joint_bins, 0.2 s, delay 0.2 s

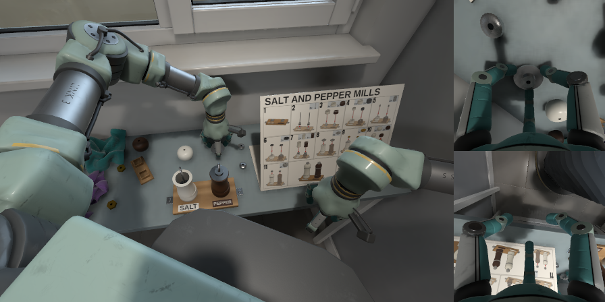R joints 80 35 -95 128 -137 105 143, 365 -123 88, 0 0 -100, -15 99 0, 63, tips 0 -40 147, 34 20 147, -34 20 146. L joints 95 34 -127 90 -102 64 -117, 523 233 19, 0 0 -100, -89 -46 1, 46, tips 0 29 147, 27 -16 146, -27 -16 146. Torso joints 364. Base. Head 21 52. Camera 97 28 611, 57 22 -79, 37 -93 0

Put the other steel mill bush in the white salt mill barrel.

128 128 128 128 128 128 128 113 128 128 128 128 128 128 128 128 128 142 144 133 159 119 144 136 56 128 128 128 128 128 128 128 128 128 128 128 128 128 128 128
